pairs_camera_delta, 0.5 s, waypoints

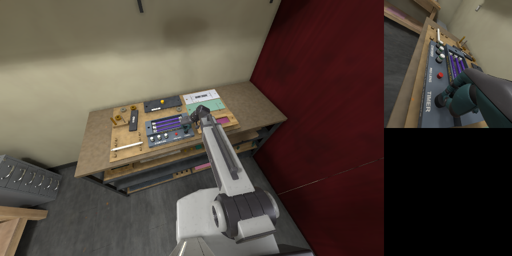R -45 11 948, 1 60 80, -97 -18 14, 0, tips 15 47 118, 23 53 121, 5 51 120, -8 29 72, -17 31 62. Base. Camera 1658, 0 -60 -80

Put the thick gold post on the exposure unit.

position x=+0 y=-22 z=-29 grip=+29 thumb thumb_x=-1 thumb_y=-21 thumb_z=+3 index index_x=+2 index_y=+16 index_z=+2 middle middle_x=+1 middle_y=+19 middle_z=+3 ring ring_x=+0 ring_y=+2 ring_z=+6 little little_x=+0 little_y=+0 little_z=+6 | base forward=+0 left=+0 turn_left=+0.0
